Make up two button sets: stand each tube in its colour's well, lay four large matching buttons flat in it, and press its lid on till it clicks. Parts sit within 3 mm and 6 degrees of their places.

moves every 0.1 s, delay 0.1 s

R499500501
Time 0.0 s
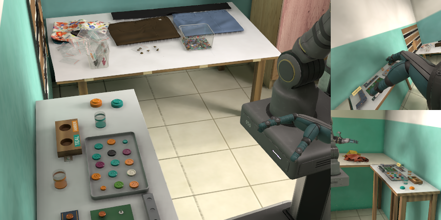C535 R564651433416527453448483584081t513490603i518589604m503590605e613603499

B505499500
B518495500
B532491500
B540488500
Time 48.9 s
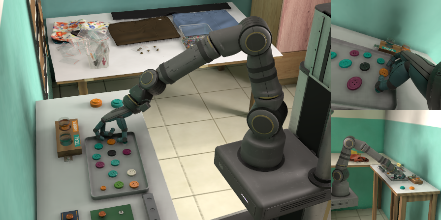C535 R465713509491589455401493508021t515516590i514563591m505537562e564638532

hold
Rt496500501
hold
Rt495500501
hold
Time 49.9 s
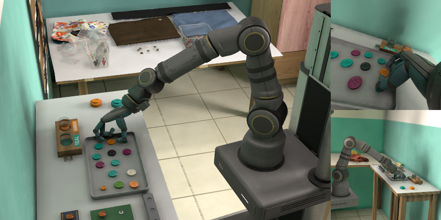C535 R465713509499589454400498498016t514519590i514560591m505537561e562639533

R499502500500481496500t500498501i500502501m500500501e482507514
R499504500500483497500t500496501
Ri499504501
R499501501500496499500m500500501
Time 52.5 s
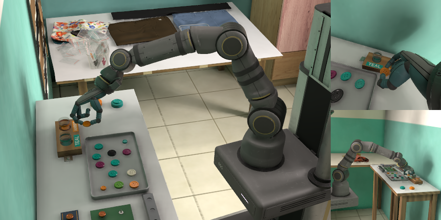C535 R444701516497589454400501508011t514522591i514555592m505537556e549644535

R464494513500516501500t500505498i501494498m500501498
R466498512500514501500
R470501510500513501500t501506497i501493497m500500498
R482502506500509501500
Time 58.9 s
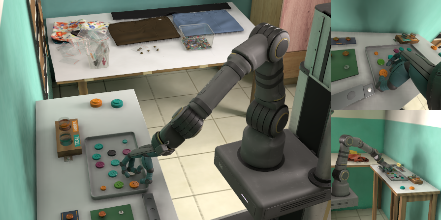C535 R484711465480589458418508556021t514516591i514563592m505537562e571637518

R498508501
R499503500
R500501500i499500500
hold
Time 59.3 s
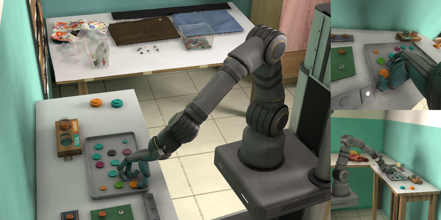C535 R483714465480589458418508556021t514516590i514562591m505537562e570637517

Rt499500500
Rt500503500i500498500
R500501500500500501500t500505500i500495500
R500501500501500502500
R500501500502500503500i500496501
R500501500503500503500t500502500i500496501
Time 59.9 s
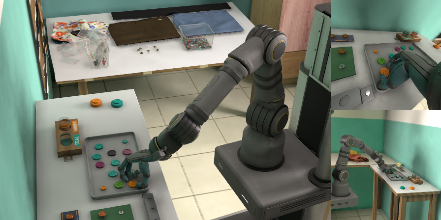C535 R483714465477589460418505556014t514521591i514558592m505537562e570637517

R500501500503500503500i500495500
R500501500502500503500t501502500i501495500
Rt500501500i500499500
R499500500t500501499i500498499
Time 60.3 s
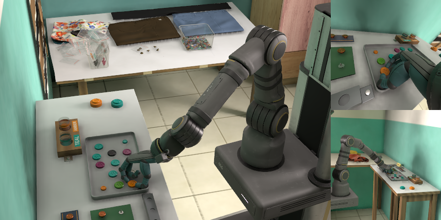C535 R483714465475589462418501557011t514522591i515555592m505537562e570637517

R499497500t500502499i501497498m500500498
R498493501m500500497
R494485506t500504499i501495499
R488480513t500503499i500496499m500500497
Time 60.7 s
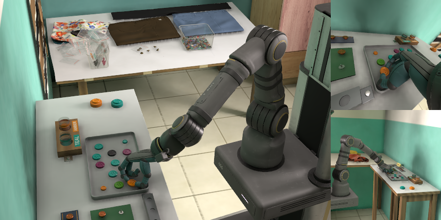C535 R482711466475589462418501557011t514522591i515555592m505537559e571637518

R476481525t500502499i500497499
R465485536i500497499m500500497
R459489543
R457490545
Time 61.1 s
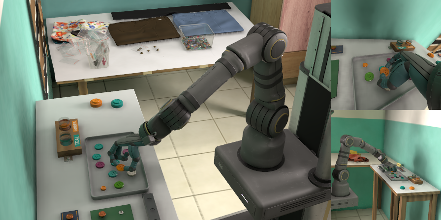C535 R470705480475589462417501556011t514522591i515555592m505537556e570637520

R457491545
R457490545
R458490545
R458490545
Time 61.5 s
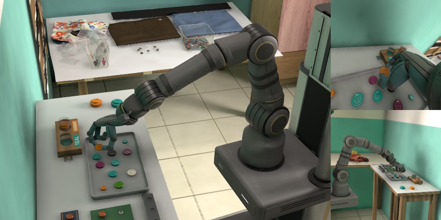C535 R456702494475589462418501557011t514522591i514555592m505537556e563638520

R458492544
R457493544
R458496544
R459499543
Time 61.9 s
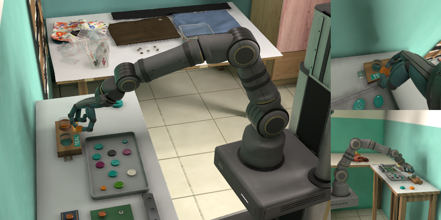C535 R440699511475589462418501557011t514522591i514555592m505537556e551643522

R466502536t500503498i501496498
R474502527t500504498i501495498m500501499
R486501515t500505498m500500498
R494500507t500503498i500497499m500501498
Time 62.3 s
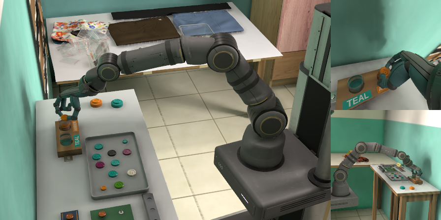C535 R429700522475589462417501556011t514522591i515555592m505537555e542648526

Rt500502498m500500499
Rt500502499m500500501
hold
hold
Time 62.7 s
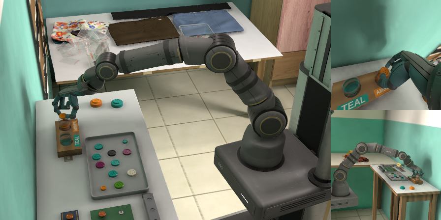C535 R429700522475589462418501557011t514523591i514555592m505537555e542648527

hold
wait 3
R500503499501500501500
R500506498
R500507498
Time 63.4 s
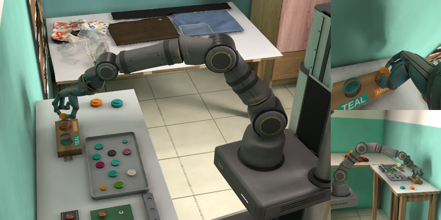C535 R429701522474589462417500556011t514523591i514555592m505537555e542648526

R500506500
hold
hold
R500501500
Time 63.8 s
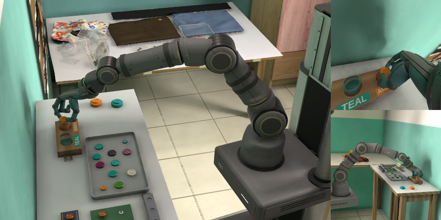C535 R429703522474589462418499557011t514523591i514555592m505537555e542648526

hold
hold
Rt500501499i500498499
R500500500t500500501i500499500
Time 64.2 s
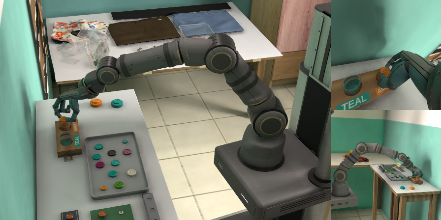C535 R429703522474589462418500557011t514523591i514555592m505537555e542648526

R500498500t500499500i500501500
R501496499t500498500i500502500
R510493494500497500500t500497500i500503500
R522492486500494500500t499494500i499507500m500499503
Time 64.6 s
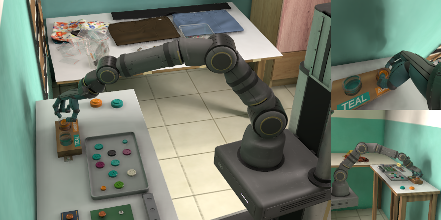C535 R431702521474589462417500556014t515521591i514557592m505537555e543647526

R537497478499491500500m500500505
R546505472499489500500m500500505
R550513470499488500500m500500504
R549518470499488500500
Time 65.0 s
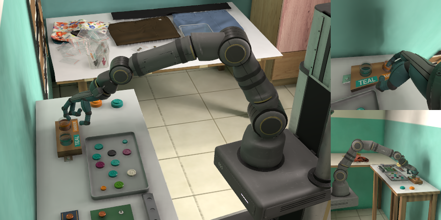C535 R446703511479588458410500545021t514516591i513563592m505537561e556640527

R541518474499490500500
R531515481500493500500
R517508490500496499500
R507503496
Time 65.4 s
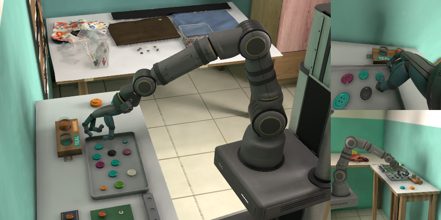C535 R459708503483588456406499535021t514516591i513563592m505536562e564638527

hold
R499500500
hold
hold
hold
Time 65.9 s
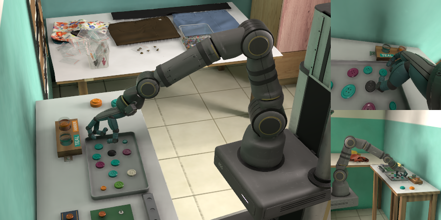C535 R459708503484588456406500535021t514516591i513563592m505537562e564638527

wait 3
R494506500
R490512500
R490516500
R494513500
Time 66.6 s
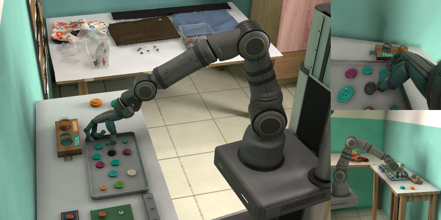C535 R457712503484588456406500535021t514516591i513563592m505537562e560639527

R498508501
hold
hold
hold
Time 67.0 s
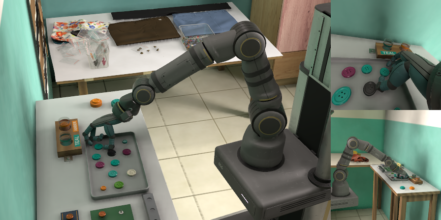C535 R456714503483588456406500535021t514516591i514562592m505537562e559639527

R500501500t500503500i500497500
Rt501505500i501495500
Ri501495500
Rt500504500i500495500
R499501500i501495500
Ri501495500
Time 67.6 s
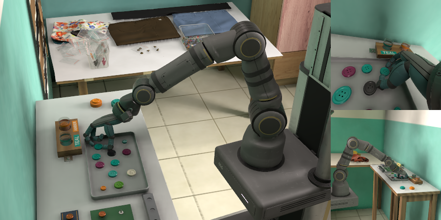C535 R457714503484588456406500535014t515520591i514557592m505536562e559639527

Rt500503500i501495500
Rt500500499i500499499
R499498500t500503498i500498498m500500499
R499493500i500497498m500500497
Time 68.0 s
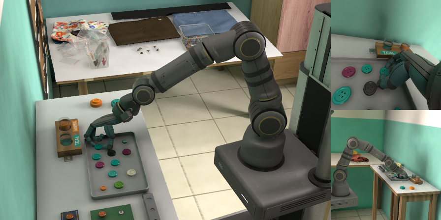C535 R456714503484588456406500535012t515520590i515554591m505537562e559639527

R497484500t500504499i501496499
R493476500i501496499m500500497
R481470501t500501500m500500497
R469469501
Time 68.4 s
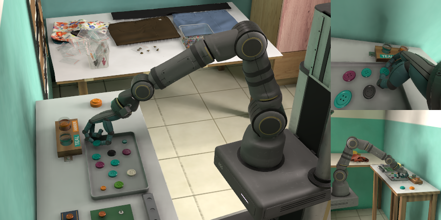C535 R455708503484588456406500535011t515522591i515555592m505537558e560639527

R459476501
R455485501e464517504
R460494502t499502498e466518504
R468500502499500501500t499503498i500495498m500501499e473516503
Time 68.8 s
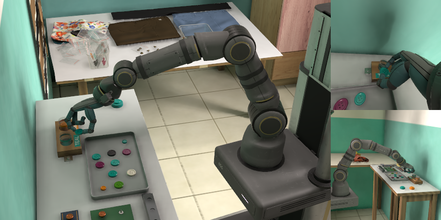C535 R438699504484588456406501535011t515522591i515554592m505537557e548644527

R482501500m500501498
Rt500501499i500496498
hold
Rm500500501
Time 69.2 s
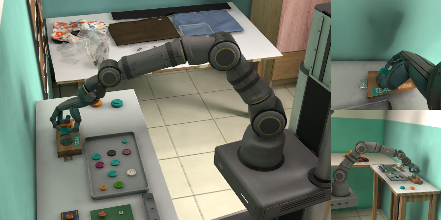C535 R434700504484588455406500535012t515522591i514554592m505538555e544647527

R500500501
hold
hold
hold
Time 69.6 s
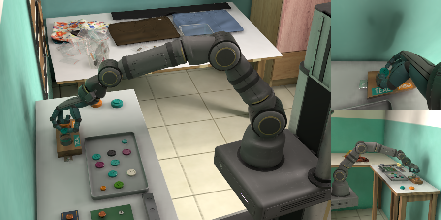C535 R434700504483588455406500535012t515521591i515554592m505538556e544647528

hold
R500503500
R500506500
R500508500
R500507500
hold
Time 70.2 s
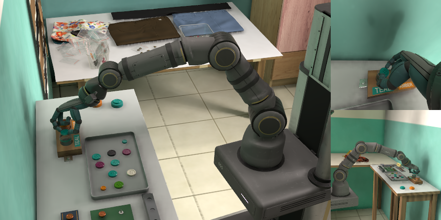C535 R434702504483588455406500535012t515521591i515554592m505538556e543647528

hold
hold
Ri500498499
R500499500t499500500i500499500
R500498500t500499500i500501500
